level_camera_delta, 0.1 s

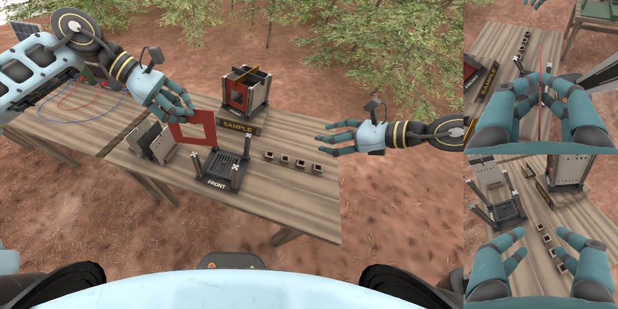R 284 339 316, -53 64 55, 71 0 70, 46, tips 19 -31 131, 19 31 131, -19 31 131, -19 -30 131. L -117 256 320, 70 71 -10, -14 0 -99, 0, tips 19 5 130, 19 -6 131, -19 -6 131, -19 5 130. Base. Camera 595, 0 80 60, 100 0 0

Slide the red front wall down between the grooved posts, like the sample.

R500500500500500500501t500499500i500500500m500500500r500500500 L546517475500521500500t500476484i500536471m500535472r500465472 B500500500
